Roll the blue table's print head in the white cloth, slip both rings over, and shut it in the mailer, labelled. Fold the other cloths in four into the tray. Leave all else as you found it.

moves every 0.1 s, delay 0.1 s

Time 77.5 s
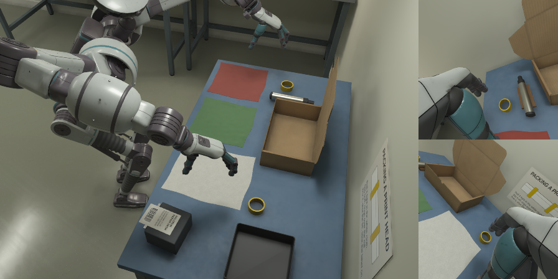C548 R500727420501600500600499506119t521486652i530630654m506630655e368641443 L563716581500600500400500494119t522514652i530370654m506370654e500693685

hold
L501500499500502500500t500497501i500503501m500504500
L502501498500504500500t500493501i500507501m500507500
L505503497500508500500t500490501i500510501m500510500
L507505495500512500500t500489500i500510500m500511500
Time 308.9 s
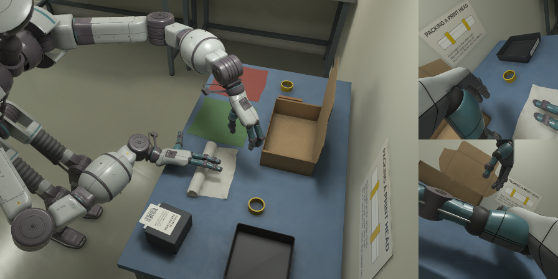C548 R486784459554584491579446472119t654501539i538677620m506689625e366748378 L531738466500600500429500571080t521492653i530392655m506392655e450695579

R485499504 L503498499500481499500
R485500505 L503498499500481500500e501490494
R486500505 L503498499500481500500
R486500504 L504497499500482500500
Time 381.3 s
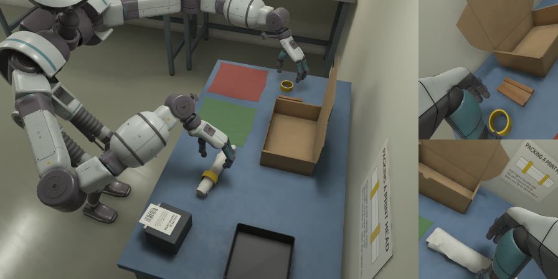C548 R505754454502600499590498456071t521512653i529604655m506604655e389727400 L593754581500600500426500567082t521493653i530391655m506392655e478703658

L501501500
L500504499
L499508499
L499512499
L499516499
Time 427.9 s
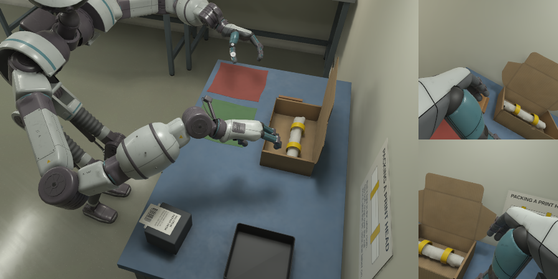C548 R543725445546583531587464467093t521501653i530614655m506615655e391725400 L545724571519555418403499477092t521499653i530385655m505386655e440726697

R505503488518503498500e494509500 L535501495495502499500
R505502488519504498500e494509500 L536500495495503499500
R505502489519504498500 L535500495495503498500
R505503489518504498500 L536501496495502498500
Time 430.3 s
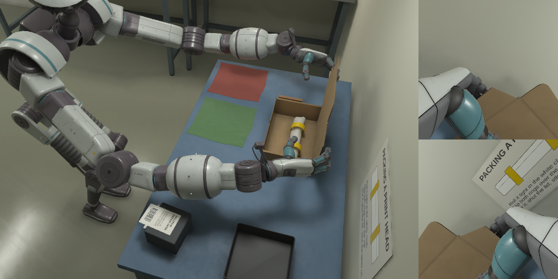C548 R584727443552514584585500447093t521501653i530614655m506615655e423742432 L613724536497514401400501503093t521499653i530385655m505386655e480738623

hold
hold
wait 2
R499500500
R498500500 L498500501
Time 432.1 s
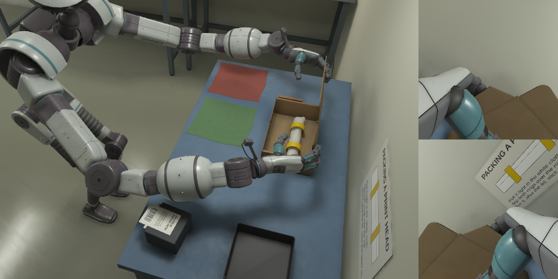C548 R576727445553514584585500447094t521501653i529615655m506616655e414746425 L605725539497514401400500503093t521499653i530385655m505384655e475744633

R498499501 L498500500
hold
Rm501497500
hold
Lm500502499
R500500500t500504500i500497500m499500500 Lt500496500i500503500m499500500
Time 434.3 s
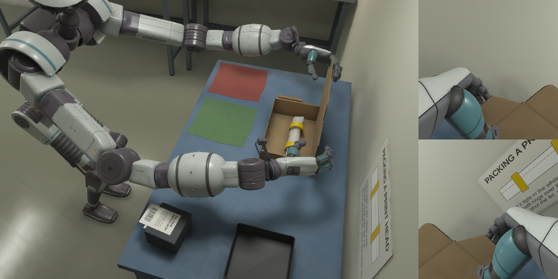C548 R586726439552525581585493447057t521522653i530598655m506601655e426735431 L617724538498525403400507504057t521478653i530402655m506399655e483732620

Rt500502500i500495500m500495500 Li500505500m500505500
Rt500502500i500496500m500495500 Lt500497500i500504500m500505500
Rt500503500m500497500 Lt500500499i500502500m500501500
Rt500501500m500498500 Lt500495499i500504499m500503499
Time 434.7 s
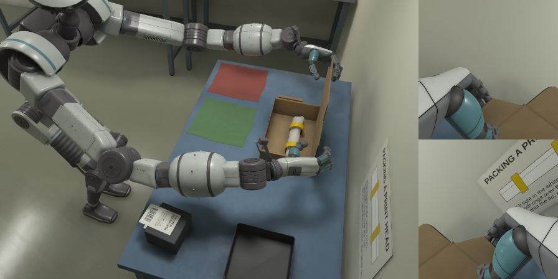C548 R586726439553525581585493447047t521524653i530591655m506592655e426735432 L618723538499526403400507503047t521476653i530409655m506408655e484731620

Ri500498500m500499500 Lt500499500i500503500m500503500
Rt500503500i500495500m500496500 Lt500497501i500505500m500505500
Rt500504500i500494500m500495500 Lt500497500
Rt500504500i500494500m500495500 Lt500496500i500505500m500505500
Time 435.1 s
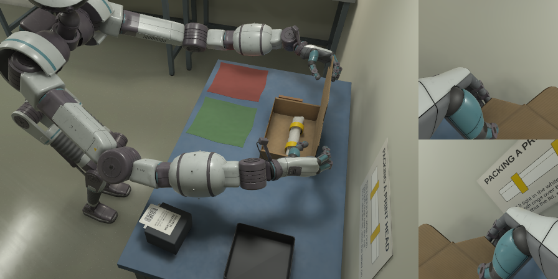C548 R587726438553525581585493447041t521526653i530587655m506589655e426735431 L618723538499526403400507503040t522473653i530413655m506412654e483731620

Rt500504500i500494500m500495500 Lt500496500i500505500m500505500
Rt500504500i500494500m500495500 Lt500496500i500505500m500505500
Rt500504500i500494500m500495500 Lt500496500i500505500m500505500
Rt500504500i500494500m500495500 Lt500496500i500505500m500505500
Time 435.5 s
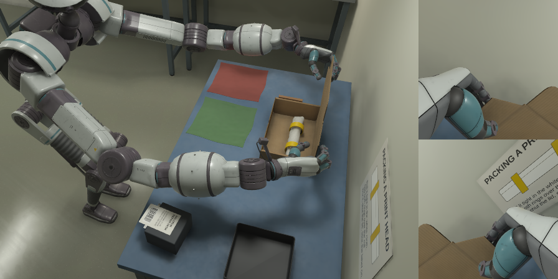C548 R587726439553525581585493447030t522531653i530579655m506582655e426735431 L618723538499526403400507503029t522468653i530419655m506418654e483731620

Rt500504500i500494500m500495500 Lt500496500i500505500m500505500
Rt500505500i500494500m500495500 Lt500496500i500505500m500505500
Rt500505500i500498500m499495500 Lt500496500i500505500m500505500
Rt500505500i500500499m499495500 Lt499496500i500505500m500505500
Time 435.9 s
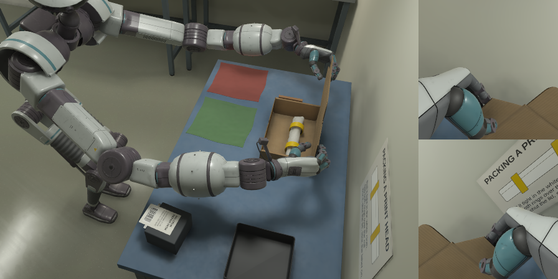C548 R587726438553525581585493447018t522536653i530573655m506576655e426735431 L618723538499526403400507503018t522463653i530425655m506424655e483731620

Rt499505500m500495500 Lt499496500i500505500m500505500
Rt499505500m500499500 Lt500496500i500506500m500505500
Rt500505500 Lt500495500i500506500m500505500
Rt500505500i500501500 Lt500495500i500505500m500501500
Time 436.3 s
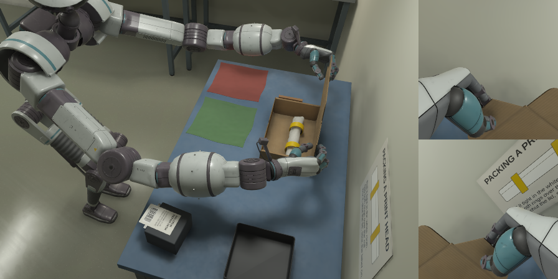C548 R587726438553525581585493447011t521542653i530574654m506572655e426735431 L618723538499526403400507503007t521459653i530432655m506430655e483731620

Rt500505500 Lt500495500
Rt500505500 Lt500495500i500501499
Rt500505500 Lt500499500i500503499m500501500
Rt500505500 Lt500495498i500506498m500503499
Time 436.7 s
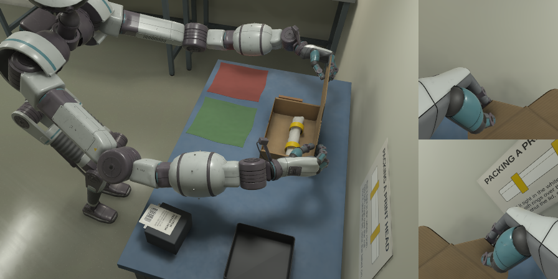C548 R587726439553525581585493447006t521548653i530574654m506573655e426735431 L618723538499526403400507503001t521454654i530434655m506431655e483731620

Rt500503499i500498500m500497499 Lt501492497i500510497m500504498
Rt501506497i500495498m500495498 Lt501489496i500510496m500504498
Rt501510496i500492498m501494498
Li499509497
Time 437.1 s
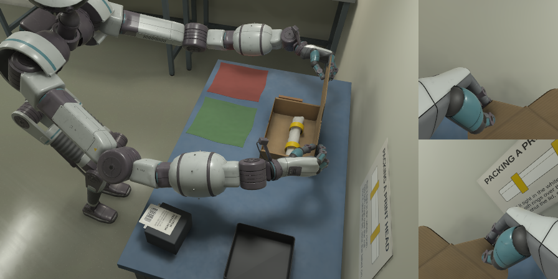C548 R587726439553525581585493447000t522551653i530571653m505572655e426735432 L618723538499526403400507503000t521454653i530436655m505433654e483731620

Ri500496499
Lt501489497
Rm500495498
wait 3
R499499500500501500500 L499500500500499500500
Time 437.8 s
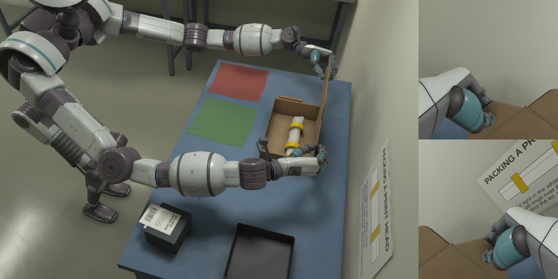C548 R587726439553525581585493447000t522551653i530570653m506571655e426735432 L618723538499526403400507503000t521454653i530436655m505433654e484731620

R498499500500503500500 L498500500500497500500
R497500501500506500500 L497500501500495500500
R495500502500508500500e485503485 L495500501500493500500e493509521
R494500502500509500500e483501483 L494501501500491500500e492508525
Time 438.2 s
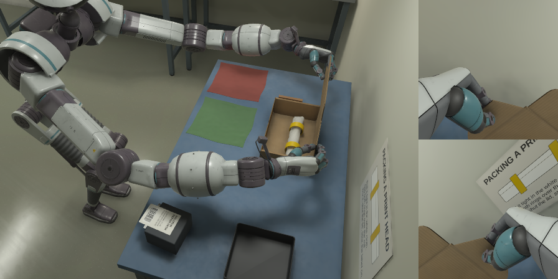C548 R586726439557526578582493443000t522551653i530570653m506572655e422737428 L618723538503526403400506498000t521453653i530436655m505432654e482734624

R494500503501509500500e483500483 L493501501499490500500e491507527
R494501504501509500500e485502486 L493501501499490500500
R494501505501509499500e487504489 L493501500499490500500
R494501506501509499500e489510496 L493501500499490500500
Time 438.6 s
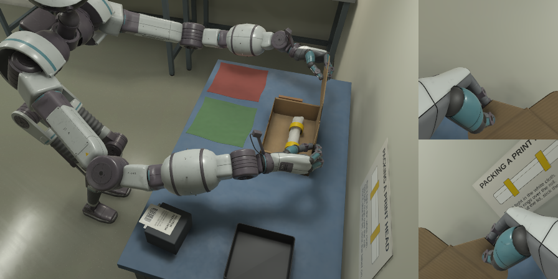C548 R584726439567525570574494433000t522551652i530570653m506572655e416737422 L616724538517525405401506485000t521454653i530436655m505432654e479736635

R494500507501509499500e492516503 L492501498499491500500
R495500508501509500500e496523510 L491501497499491500500e494509508
R495499508501510500500e499528516 L491501496499491500500e493515502
R496499509502510500500e501530521 L491501495500491500500e492522494
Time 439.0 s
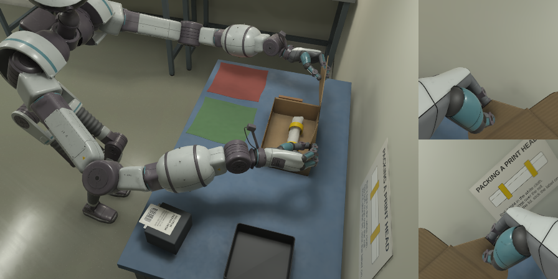C548 R582726441575525561564494424000t521552652i530571654m506573655e413745425 L613724539529524407404506472000t521453653i530436655m505432654e476739639

R496499509502510499500e502529524 L492500495499490501500e491528486
R497499510501510499500t502507498i499495499m500492497e503528526 L492500494499490501500e490530481
R496500511501510499500e504526527 L492501494499490500500e490530479
R496499511501509499500 L492501494499491500500i499511496m501504499
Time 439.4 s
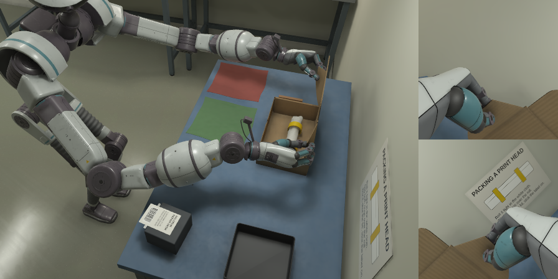C548 R580726442583524550553494415000t521553652i530572654m506573655e413756433 L610724538541523412409505459000t521453653i530435655m505432654e472750634

R497500511502509500500 L492501494499491500500
R498500509501507500500 L494501495499493500500
R499499507501505500500 L496501496500495500500
L498501498
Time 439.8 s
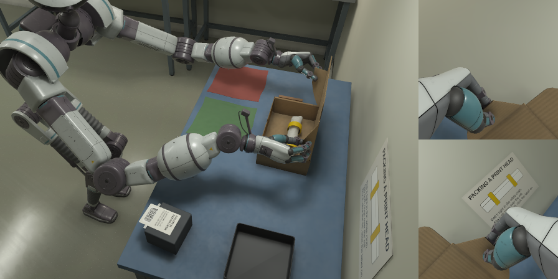C548 R579726445588523541543494410000t521552652i529571654m505571655e414762440 L608724537551522417414505449000t521453653i529435655m506433654e469757628

R501500503 L499501497
hold
hold
hold
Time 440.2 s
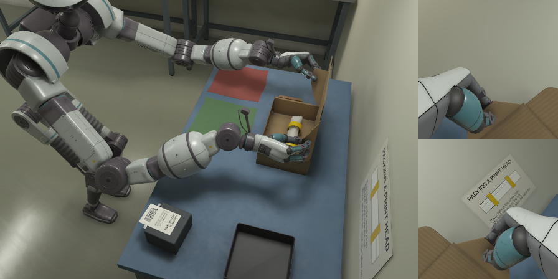C548 R579726445589523540542495409000t521552652i529571654m505571655e415763441 L608724537552522417415506448000t521453653i529435655m506433654e469758627

R500499504501501500500t503507498i500494498m501494498 L499501497500499501500
R500499506501502500500 L498501496500498501500
R498499509501504501500 L496501494500496502500
R497499510501505501500 L494501493500494502500
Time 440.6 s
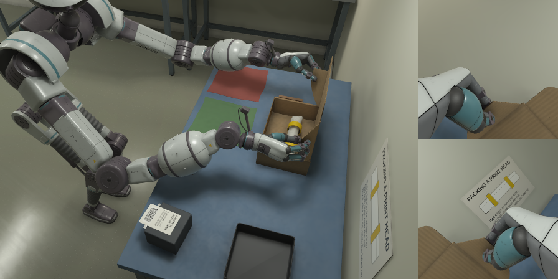C548 R578726446590523537539496408000t521552652i530571654m506571655e415764444 L607724536554523419416505445000t521453653i529435656m506434654e468759625

R497499512501507501500 L493501491500493501500
R497499512501508501500 L492501490500493501500m500501500
R498499514501508500500 L492502490500493501500
R499499514501507500500e507506519 L492502490500493501500
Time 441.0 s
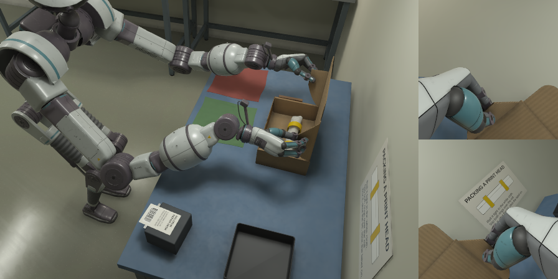C548 R577726449593523528530497405000t521552653i530571654m506570655e417768452 L605724534562523425422503437000t522453653i529434656m506434654e466764618

R500500514501506500500e506503514 L493502489500494501500
R501500513500505500500e506500509 L494501489500494501500
R502500513500505500500t503508497i500494497m500497498e506498507 L494502488500495500500
R502499512501504500500e506496504 L494502488500496500500
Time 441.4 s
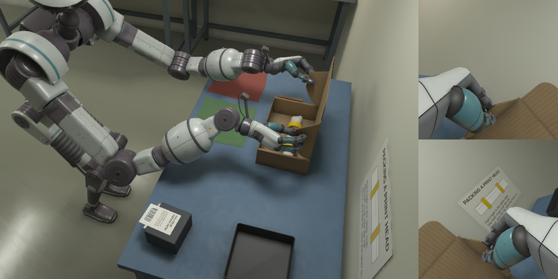C548 R576726453595523520522497402000t522551653i530571654m506569654e419769455 L602723531568523430428503431000t522454653i529434656m506434654e465767611

R503499513501503500500e506495502 L495502488500497500500
R504499512500502500500e506494500 L496502488500498501500
R504500511500501500500e505493498 L497502489500499501500
R504499509e504493495 L498502491
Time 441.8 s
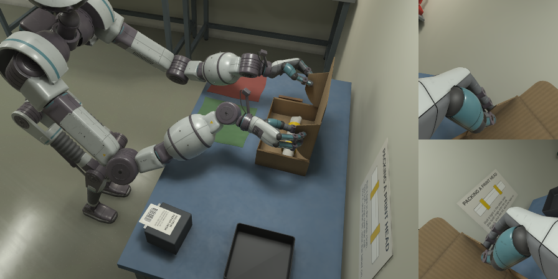C548 R577726456596523515516497401002t523549653i530573654m506571654e420767455 L601723528571522434431503427001t523454654i529432656m506433655e464768606

R503500507t500509497m500496499e502495496 L498503493
hold
hold
hold
Rt499507497i500493498m500497499 Lt499491497i500511496m500500499
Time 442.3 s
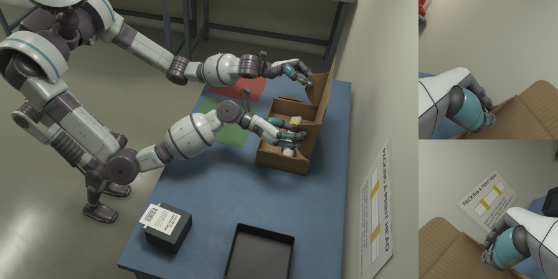C548 R577726456596523514516497401003t523549653i530573654m506572654e421766454 L601723528572522434432503427001t523454654i529432656m506433655e464768605

Rt500502500i500498500m500499500 Lt500497499i500504499m500501500
Rt500499500i500501500m500501500 Lt500501500i499500500m500500501
Li499500500m500499500
Ri500500499m500500499 Lt500501500i500501499
Rt500500499m500500499 L501503498i500501499m500499499
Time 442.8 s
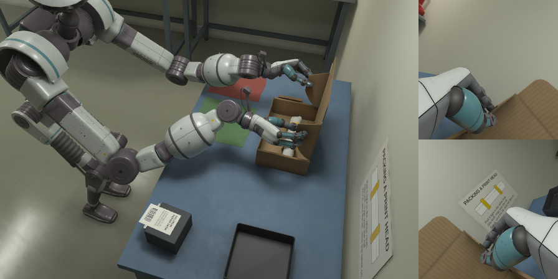C548 R577726457596522516517497401008t523547654i529577655m505574654e421766454 L600723527571522433431503427006t523456654i529428657m506431655e464768605

Rt500497500i500501500m500502500 Lt500502500i500499499m500497500
Rt499490500i500506500m500506500 Lt499506499i500493499m500493499
Rt499486500i500511500m501510500 Lt499509499i501489497m500491499
Rt499486500i501515500m501511500 Lt499510500i501486498m500490500
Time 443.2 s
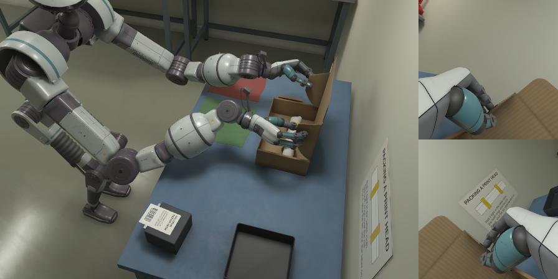C548 R578726458596522516517497402018t523541653i529581654m505578654e421766454 L601724527571522433431503428015t523460653i529423656m506426654e464768605

Rt499488500i501517499m500512500 Lt499510500i501488496m500488500
Rt499489500i501517499m500514500 Lt499510500i500491499m500486500
Rt499488500i500510500m500515500 Lt500511500i500494501m500485499
Rt500489500m500515500 Lt500512500i500494502m500484499
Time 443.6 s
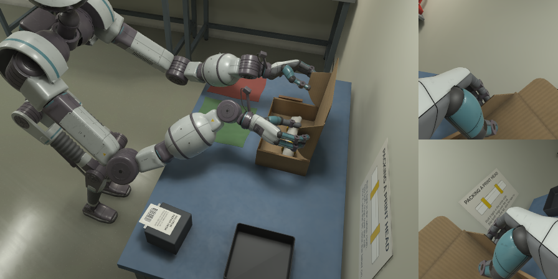C548 R578726458596523517518497402052t521526653i530602654m506596654e421766454 L601724527571523433431503428043t521472653i530409653m506409654e464768605

Ri499499501m500511500 Lt500512500i500492501m500490500
Rm500504500 Lt500507500i500493500m500497501
Ri500497500m500495500 Lt500502500i500495500m500502501
Ri500497500m500492500
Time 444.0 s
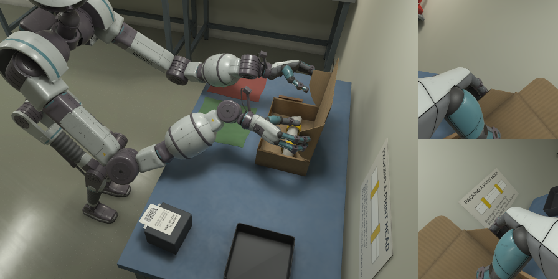C548 R578726458596523517518497402068t521517653i530604655m506608654e421766454 L601724527571523433431502428065t521484653i530399654m506398654e464768605

Ri500497500m500493500 Lm500502500
Li500502500m500502500
Ri500498500 Li500503500m500502500
Rm500498500 Lm500502500
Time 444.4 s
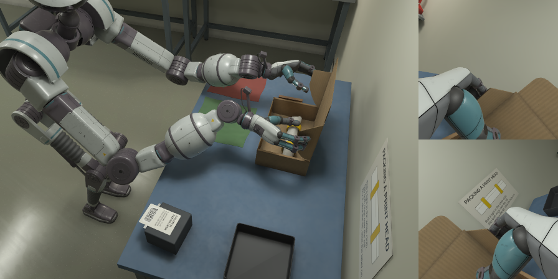C548 R578726458596523517518497402064t521517653i530602655m506600654e421766454 L601724527571523433431502428064t521484653i530399655m506400655e464768605

Lm500502500
hold
Li500502500
hold
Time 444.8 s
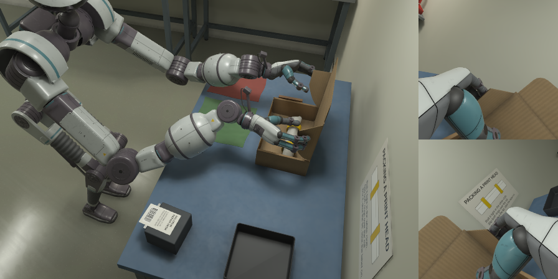C548 R578726458596523517518497402063t521517653i530602654m506600654e421766454 L601724527571523433431502428062t521484653i530400655m506401655e464768605

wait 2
R499500501500500501500m500498501 L499500499
R498499502 L498499499501501501500
R497498504501499502500 L496498498501501502500
R496498506501498503500i500500501 L494497497501502503500
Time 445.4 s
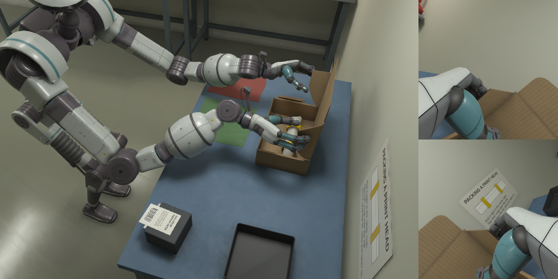C548 R577726458596524517518497402063t521517653i530602654m506599655e421766454 L600724526570524433430502428062t521484653i530401655m506401655e464768606

R495497507501497503500m500499499 L493497495501502503500
R495497507501497502500 L493496495501503502500e503496506
R496497508501497502500 L493497494501503502500m500500499e503497506
R498498509500497501500i501499499 L493498494500503501500
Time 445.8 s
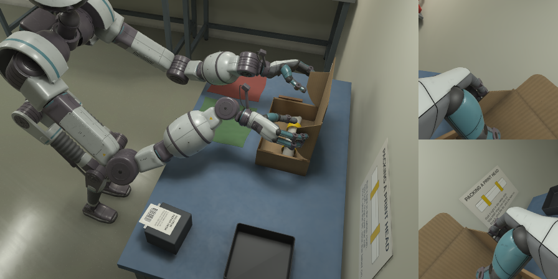C548 R575725461594527520521500402064t521517653i530603655m506600655e420766453 L598723524567527431428501430062t521484653i530400655m506401655e465767607

R500499511500496501500 L493499492500504500500
R501499510500496500500m500498499 L494499491500504500500
R501499510500496500500i500497500 L496499491500504500500i501503500m500500501
R502500510500497500500e500498498 L496499491500504500500i501504500
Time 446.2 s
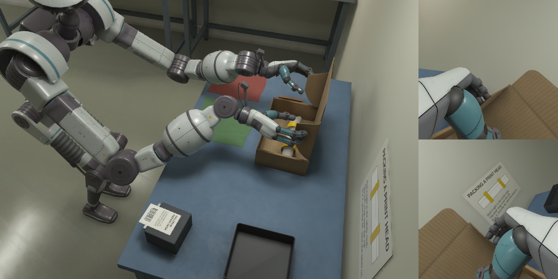C548 R575725465593528525526500403064t521517653i530604654m506599654e421766453 L595723522564528428425500434063t521484653i529399655m506401654e465767607

R503500510500497500500 L497499491500504500500i501505500
R504500508500496500500i500496500m501499500 L497499491500503500500
R503500507i500495500m500501501 L498500492500503500500i500506500
R502501504i500494500 L499501494
